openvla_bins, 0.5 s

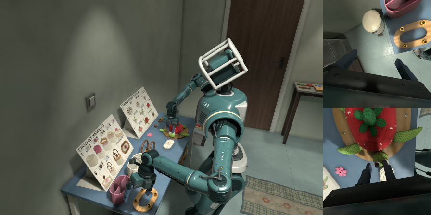R 69 178 1748, -2 89 45, 94 18 -30, 33. L -111 397 1026, -31 89 33, 76 2 65, 110. Base. Camera 1003, 2 -90 -45

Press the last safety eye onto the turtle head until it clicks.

127 104 121 129 123 127 77 128 128 128 128 128 128 255 128 128 128
